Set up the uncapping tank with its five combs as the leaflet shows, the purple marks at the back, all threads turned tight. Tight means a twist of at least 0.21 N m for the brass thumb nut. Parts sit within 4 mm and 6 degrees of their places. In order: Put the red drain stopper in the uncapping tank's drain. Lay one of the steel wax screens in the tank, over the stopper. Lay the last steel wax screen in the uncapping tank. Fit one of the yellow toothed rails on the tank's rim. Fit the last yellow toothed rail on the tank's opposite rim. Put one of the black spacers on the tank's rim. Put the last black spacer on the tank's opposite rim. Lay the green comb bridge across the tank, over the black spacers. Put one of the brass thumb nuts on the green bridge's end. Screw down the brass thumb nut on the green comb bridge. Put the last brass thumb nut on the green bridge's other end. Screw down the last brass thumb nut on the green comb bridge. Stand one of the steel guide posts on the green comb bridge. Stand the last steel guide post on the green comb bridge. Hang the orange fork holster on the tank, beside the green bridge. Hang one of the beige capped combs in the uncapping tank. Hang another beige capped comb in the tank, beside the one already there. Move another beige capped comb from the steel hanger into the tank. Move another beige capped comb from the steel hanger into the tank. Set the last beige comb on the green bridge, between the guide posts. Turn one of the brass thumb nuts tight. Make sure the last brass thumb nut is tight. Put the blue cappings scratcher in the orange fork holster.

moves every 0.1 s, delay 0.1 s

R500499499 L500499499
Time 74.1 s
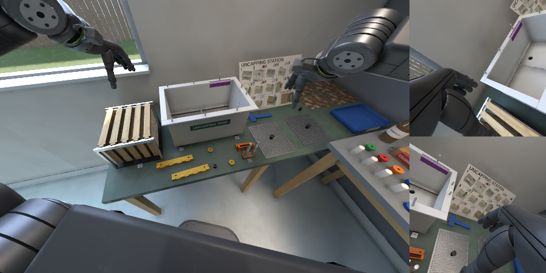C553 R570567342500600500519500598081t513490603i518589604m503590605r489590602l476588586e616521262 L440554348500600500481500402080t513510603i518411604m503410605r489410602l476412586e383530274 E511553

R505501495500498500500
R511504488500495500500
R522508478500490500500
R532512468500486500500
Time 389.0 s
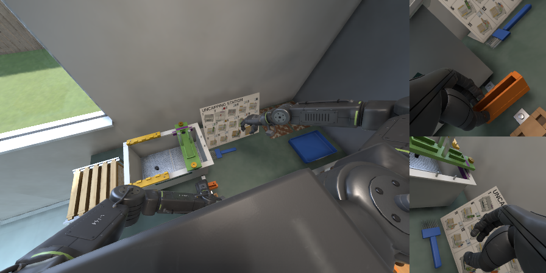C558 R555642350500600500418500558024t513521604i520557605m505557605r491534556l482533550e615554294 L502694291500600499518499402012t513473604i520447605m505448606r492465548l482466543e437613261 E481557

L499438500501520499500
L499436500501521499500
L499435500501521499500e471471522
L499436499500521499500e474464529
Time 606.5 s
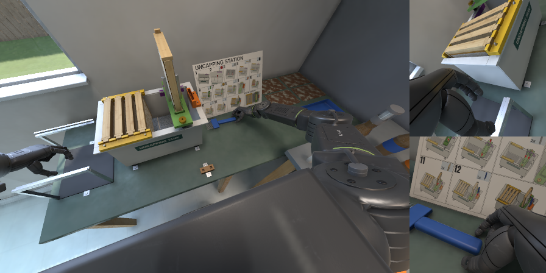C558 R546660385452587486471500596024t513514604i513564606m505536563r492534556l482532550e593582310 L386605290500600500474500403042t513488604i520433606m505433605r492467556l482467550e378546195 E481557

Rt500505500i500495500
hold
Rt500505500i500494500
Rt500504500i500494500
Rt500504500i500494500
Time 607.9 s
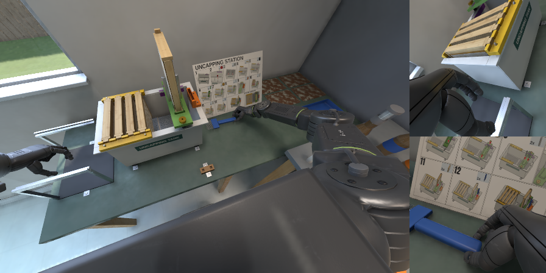C558 R546658385452587486472500596011t512522605i513554605m505537558r492534552l483532547e594580310 L386605290500600500474500403042t513488604i520433606m505433605r492467556l482467550e378546195 E481557

R500482499
Rm500500497r500500498l500501499
hold
hold
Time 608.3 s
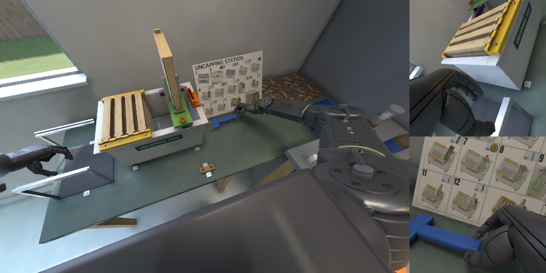C558 R546653385452587486472500596011t512522604i513554606m506537555r492533550l482533545e597576310 L386605290500600500474500403042t513488604i520433606m505433605r492467556l482467550e378546195 E481557

R501492500500500501500
R501483499499500502500m500501499r499501499l500501499
R501470499499500504500
R501462499499499505500
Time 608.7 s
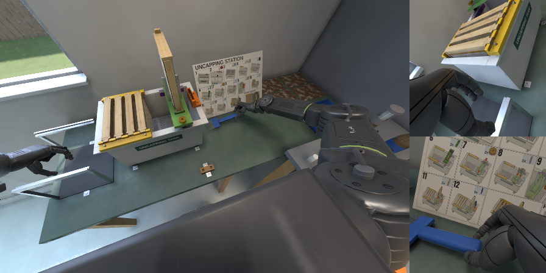C558 R546649385451586486472500596011t512522604i513554606m506537554r492534549l482534545e599574309 L386605290500600500474500403042t513488604i520433606m505433605r492467556l482467550e378546195 E481557

R501456500499499506500
R501453500498500506500
R501452500498500506500
R501453499498500506500
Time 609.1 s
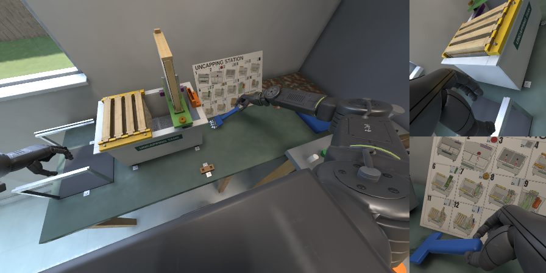C558 R547634385446582484471500596012t512522604i513554606m506538554r491534549l482534544e604567307 L386605290500600500474500403042t513488604i520433606m505433605r492467556l482467550e378546195 E481557

R500454499498499506500
R500456499498499506500
R500464500498500505500e505485498
R501474499499500504500e503490500
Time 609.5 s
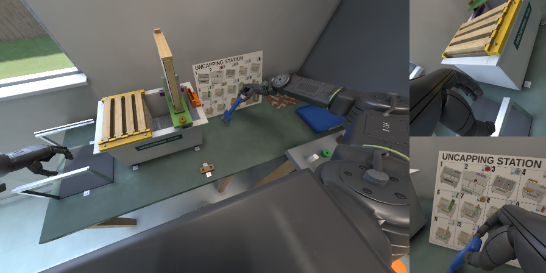C558 R546618385440578482471500596012t512522604i513554606m506538554r491534549l482534544e607561305 L386605290500600500474500403042t513488604i520433606m505433605r492467556l482467550e378546195 E481557

R501485499
hold
hold
hold
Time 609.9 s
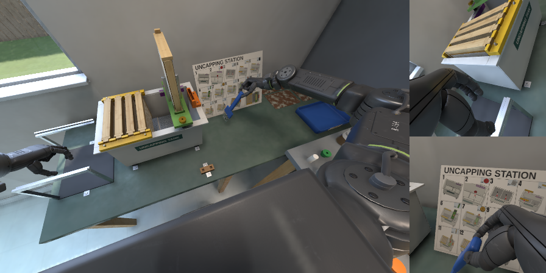C558 R547613385438576481471500596012t512522604i513554606m506538554r491534549l482534544e608560305 L386605290500600500474500403042t513488604i520433606m505433605r492467556l482467550e378546195 E481557

hold
hold
hold
hold
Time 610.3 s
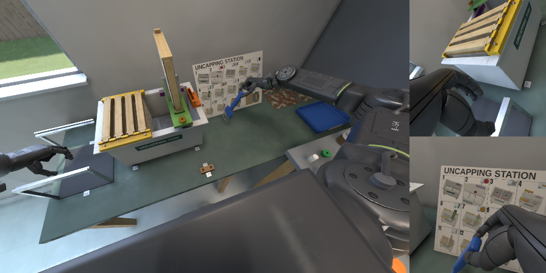C558 R547613385438576481471500596012t512522604i513554606m506538554r491534549l482534544e608560305 L386605290500600500474500403042t513488604i520433606m505433605r492467556l482467550e378546195 E481557

R500500498
hold
hold
R500499499
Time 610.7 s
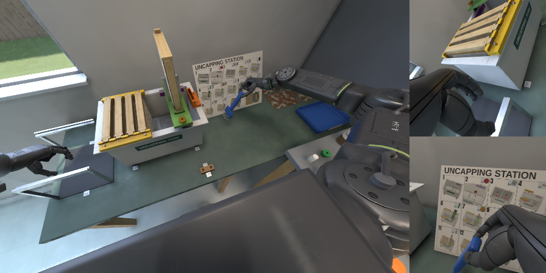C558 R546613385438576481471500596012t512522604i513554606m506538554r491534549l482534544e608560305 L386605290500600500474500403042t513488604i520433606m505433605r492467556l482467550e378546195 E481557

hold
R500497499t501511497i502490497r500501499
R497490498500500499500t501515496i502485495
R493480497501500498500t501516496i502484495l500501499
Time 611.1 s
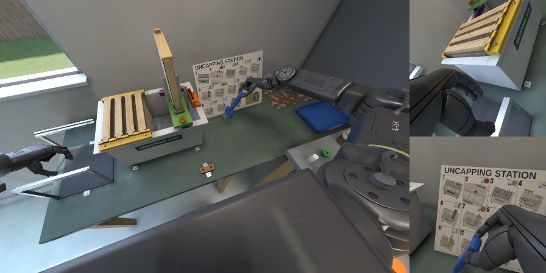C558 R546612385438576481471500596011t512522604i513554605m506538554r491535548l482534544e608559305 L386605290500600500474500403042t513488604i520433606m505433605r492467556l482467550e378546195 E481557

R487465496501499496500i503484495m500500499r500501499
R482452494502499495500
R478443493502499493500
R477439492503499493500
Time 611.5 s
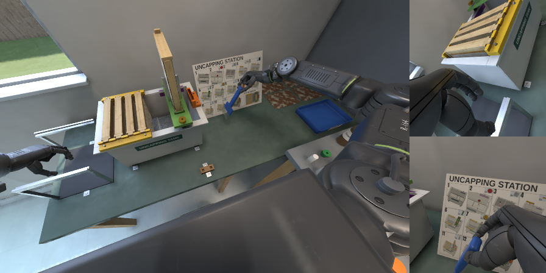C558 R541600384442580482470500595011t512522605i513554606m506538553r492536548l482535543e609554304 L386605290500600500474500403042t513488604i520433606m505433605r492467556l482467550e378546195 E481557

R477438492502499493500
R476438492502499493500
R474440492502499493500e488478512
R469444491503499493500t503516495e484478516
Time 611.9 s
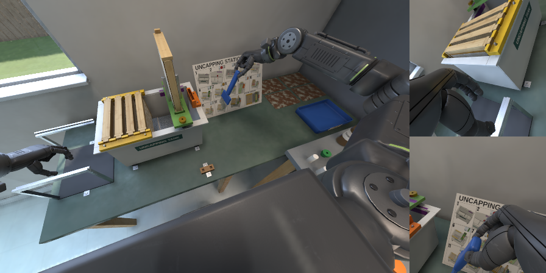C558 R533578381450585484469500595011t512522605i514554606m506538553r492536547l482535543e607548307 L386605290500600500474500403042t513488604i520433606m505433605r492467556l482467550e378546195 E481557

R459458487503499493500
R448472484503499492500
R442478482502499492500
R441476483502499493500
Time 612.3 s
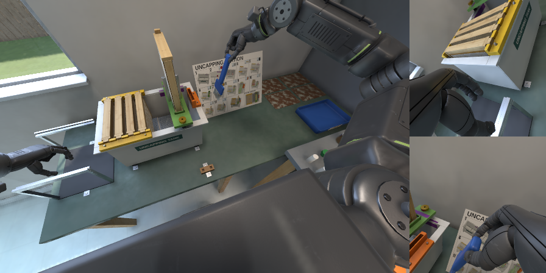C558 R518564377459590486468500595011t513523604i514554606m506538553r492536547l482535543e598541314 L386605290500600500474500403042t513488604i520433606m505433605r492467556l482467550e378546195 E481557

R443472483502499493500e461477523
R444469483503499494500e457473521
R447469483503499494500e455472518
R452473484502499494500e456474514
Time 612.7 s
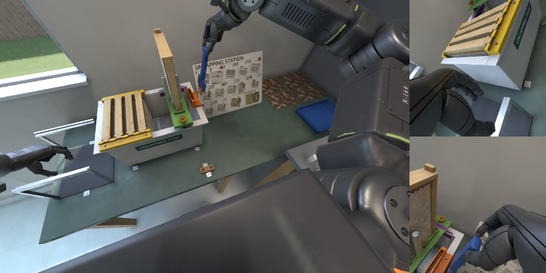C558 R498554371467594489467500594011t513523604i514554606m506538553r492536547l482535543e584532322 L386605290500600500474500403042t513488604i520433606m505433605r492467556l482467550e378546195 E481557

R466487489
R481501494501500498500
R494507497
hold
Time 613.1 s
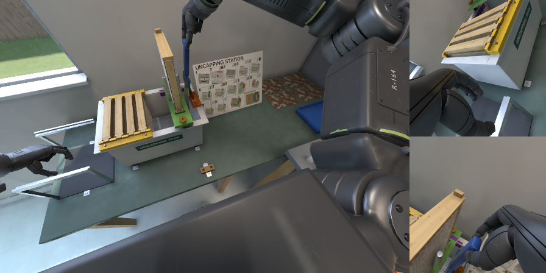C558 R486551368472595490467500594011t513523604i514554606m506538553r492536547l482535543e576528324 L386605290500600500474500403042t513488604i520433606m505433605r492467556l482467550e379546195 E481557

hold
R502500499
hold
hold
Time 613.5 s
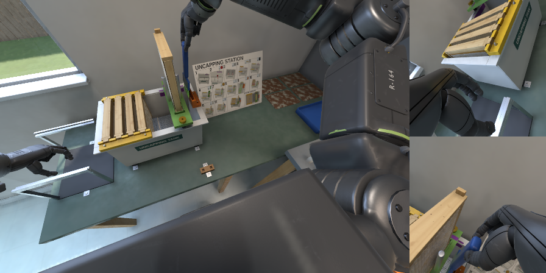C558 R486552368472595490467500594011t513523604i514554606m506538553r492536547l482535543e576529324 L386605290500600500474500403042t513488604i520433606m505433605r492467556l482467550e378546195 E481557

hold
hold
R503499500
hold
